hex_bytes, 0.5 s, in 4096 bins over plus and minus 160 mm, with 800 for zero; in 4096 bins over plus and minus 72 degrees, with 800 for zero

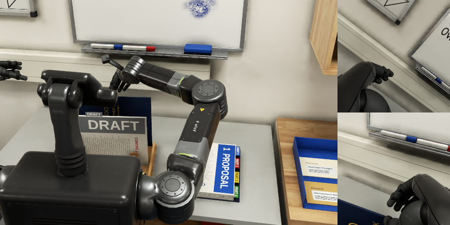R -214 684 1347, -50 85 18, 6 -17 98, 15, tips 15 32 125, 21 61 126, 4 62 125, -13 62 122, -27 64 109. L -509 571 1264, 85 30 43, 44 1 -90, 96, tips 15 12 123, 21 -106 124, 4 -106 125, -13 -107 122, -28 -104 102. Base. Camera 1823, 0 50 86, 100 1 0

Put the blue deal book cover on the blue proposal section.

7747BF9E2800800800EAA8008448007FF7BF8008007D980D8007C88068017D38008007FF802800800800000800800800800800800800800800800800800800800800800800800
